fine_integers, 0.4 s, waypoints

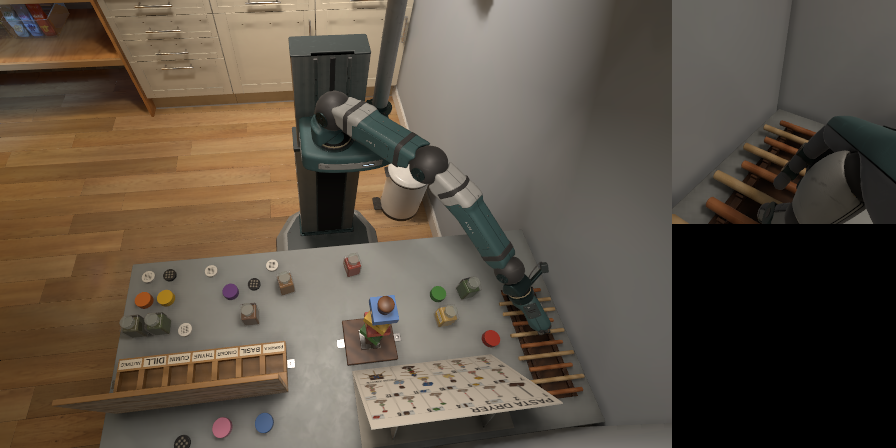R 675 550 74, -2 53 -84, 100 9 3, 8, tips 15 30 124, 15 63 125, 6 44 74. Base. Camera 896 -115 1115, -50 9 -86, 11 99 3
67538,55032,7397,-18116,-19905,-5560,828,1510,3004,12422,1524,6296,12496,631,4368,7432,0,0,0

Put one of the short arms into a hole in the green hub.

66366,56189,4135,-17876,-20097,-5480,799,1509,2992,12424,1473,6339,12494,624,4373,7467,-16,0,3
